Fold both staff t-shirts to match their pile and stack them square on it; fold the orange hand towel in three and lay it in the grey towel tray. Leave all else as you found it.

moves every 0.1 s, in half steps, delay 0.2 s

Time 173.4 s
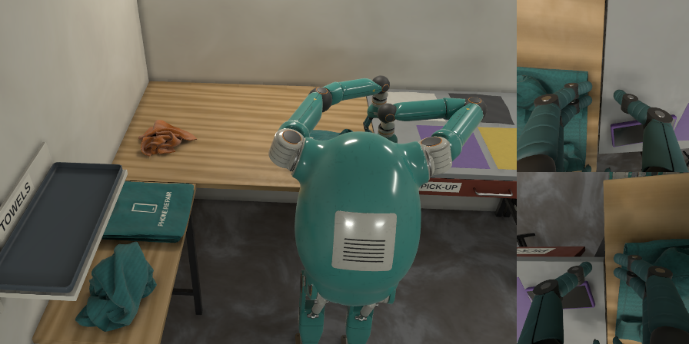C540 R628809641511599500401511505031t500476645i512523646m488523646e697746636 L632811693511599500599489494030t500524645i512477647m488477647e562747655

R506480499 L504480501499500494500
R504476501499500497500 L503476499
R503474499499500494500 L503474499501500496500
R502474501 L503474499501500496500
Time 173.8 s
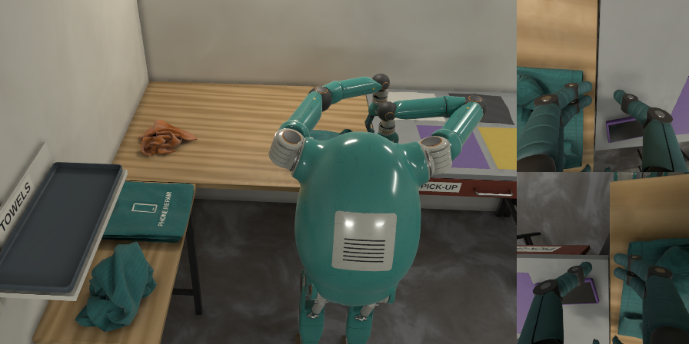C540 R630805641514599500401514505031t500476645i512523646m488523646e697743636 L634806693514599499599486495030t500524645i512477647m488477647e561745655

R502474501499500497500 L500474500
R502474501499500497500 L500474500499500497500
R500478500499500497500 L503476499499500497500
R500486500 L500486500
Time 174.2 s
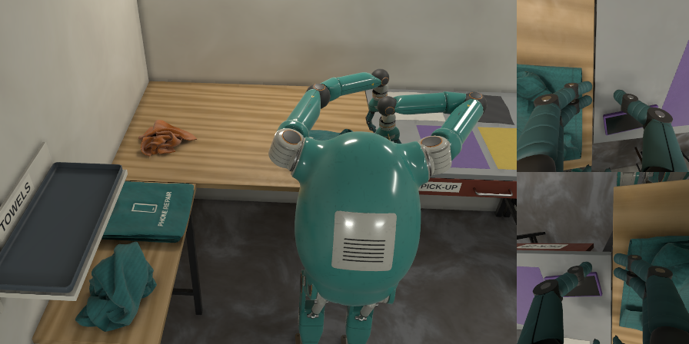C540 R630799641516599499401517505031t500476645i512523646m488523646e696740636 L634801693517599500598483494030t500524645i512477647m488477647e559742656

R500496500
hold
hold
R483490501499500504500 L483490503499500504500
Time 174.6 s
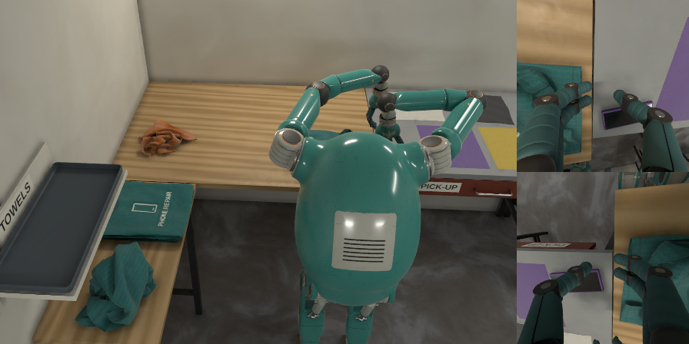C540 R630798641517599499402517505031t500476645i512523646m488523646e695739637 L634799693517598499598483495030t500524645i512477647m488477647e559741656

R467480500501500510500 L467480507501500510500
R457474500501500513500 L453474510501500513500
R451474501502500516500 L447474511501498517500
R442476500501500517500 L440476511500498519500
